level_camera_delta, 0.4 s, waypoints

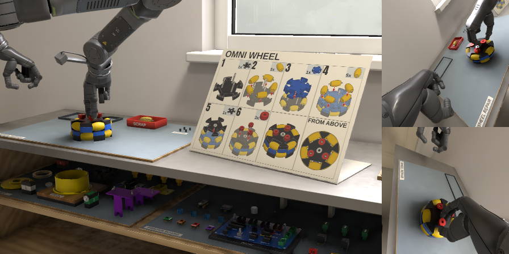R -282 279 1406, 0 100 0, -32 0 95, 18, tips 14 29 124, 24 62 126, 6 62 125, -10 40 66, -21 39 59. L -514 225 1517, 0 100 -1, -85 -1 -53, 14, tips 17 -27 106, 17 -67 108, 6 -44 74, -10 -40 66, -21 -39 60. Base. Camera 361, 0 22 98, 100 1 0

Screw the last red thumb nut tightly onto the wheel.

R499500500500511500482t502511497i499495498m500496498r500500497l500500498 L500500500500500500499t500500500i500500500m500500500r500500500l500500500 B500500500
